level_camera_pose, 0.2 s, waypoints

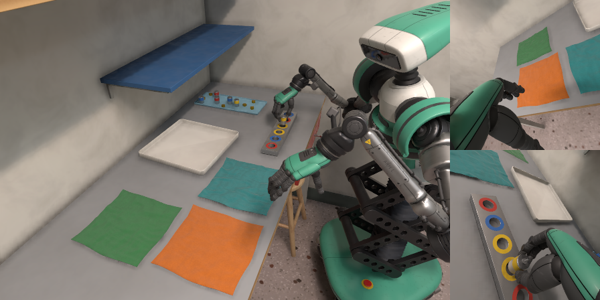R 228 694 1267, -2 100 -2, -96 -3 -30, 17, tips 15 30 124, 24 66 126, 6 60 125, -10 43 56, -22 42 51. L 153 536 601, 0 100 0, 100 0 -4, 96, tips 15 12 123, 21 -106 124, 4 -106 125, -12 -107 122, -28 -104 102. Base. Camera 760, -3 56 83, 100 5 0
R557673567498600498404497470017t500500500i500500500m500500500r500500500l500500500 L538634400500600500600500496096t500500500i500500500m500500500r500500500l500500500 B500500500

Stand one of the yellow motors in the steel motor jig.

R557675567496600498405496470003t502517495i498488496m500495498
